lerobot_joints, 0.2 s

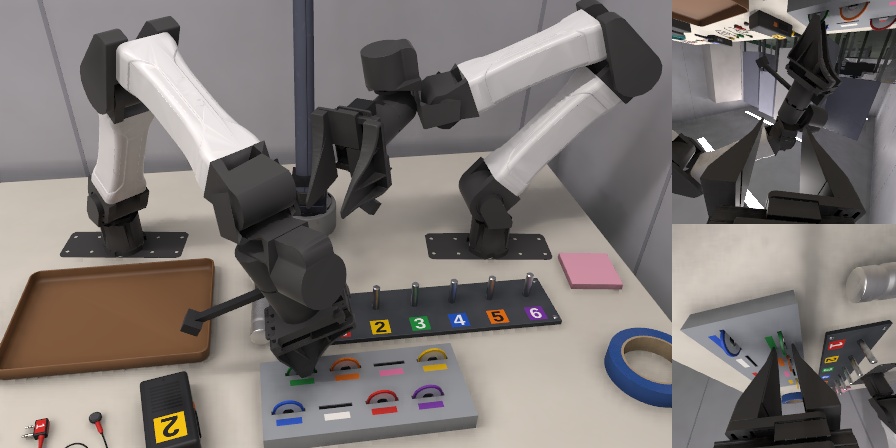R joints 43 29 86 52 70 -52, 353 13 41, -7 40 -91, -99 -14 2, 20. L joints 84 -40 154 -13 141 3, 220 45 187, 84 -53 -12, 54 84 9, 51. Camera 878 66 627, -81 -2 -58, -2 100 -1
{"right_j1.pos": 43.4, "right_j2.pos": 29.3, "right_j3.pos": 85.5, "right_j4.pos": 51.6, "right_j5.pos": 70.1, "right_j6.pos": -52.0, "right_grip.pos": 27, "left_j1.pos": 83.5, "left_j2.pos": -40.0, "left_j3.pos": 153.5, "left_j4.pos": -13.0, "left_j5.pos": 140.8, "left_j6.pos": 3.1, "left_grip.pos": 67}

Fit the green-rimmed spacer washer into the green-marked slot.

{"right_j1.pos": 43.5, "right_j2.pos": 29.3, "right_j3.pos": 84.8, "right_j4.pos": 52.7, "right_j5.pos": 70.1, "right_j6.pos": -52.0, "right_grip.pos": 27, "left_j1.pos": 83.5, "left_j2.pos": -40.0, "left_j3.pos": 153.5, "left_j4.pos": -13.0, "left_j5.pos": 140.8, "left_j6.pos": 3.1, "left_grip.pos": 67}
